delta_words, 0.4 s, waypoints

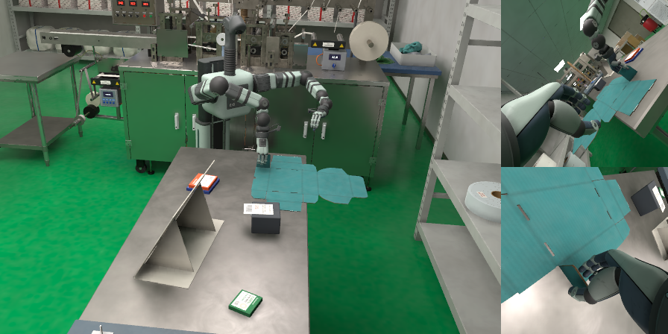R 96 963 2070, -2 93 37, 3 38 -93, 30, tips 12 18 105, 18 61 106, 3 61 105, -11 61 102. L 365 881 2311, -24 78 -57, 31 62 72, 31, tips 12 -18 104, 18 -61 105, 3 -61 105, -10 -62 102. Base. Camera 1814, 1 44 90, 100 -3 0

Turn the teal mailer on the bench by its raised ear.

R left 1 near 1 close 8t500505500i500495500m500496500r500496500 L right 0 open 1t500500500i500499500m500501500r500500500 B500500500
